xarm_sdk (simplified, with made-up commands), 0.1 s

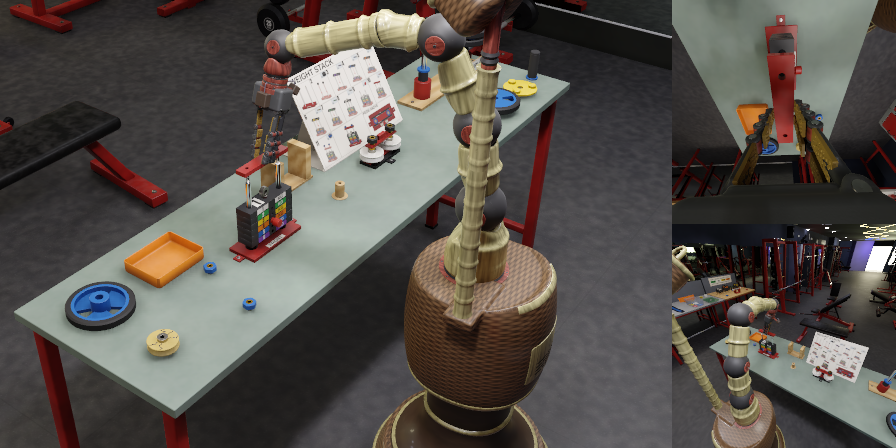R 569 187 272, 2 31 -95, -100 7 0, 31. Base. Camera -687 1802 1463, 44 -69 -57, -84 -54 1
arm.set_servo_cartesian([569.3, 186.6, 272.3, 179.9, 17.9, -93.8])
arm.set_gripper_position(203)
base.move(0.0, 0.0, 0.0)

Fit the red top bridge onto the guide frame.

arm.set_servo_cartesian([568.8, 186.6, 268.6, 179.9, 18.0, -93.8])
arm.set_gripper_position(149)
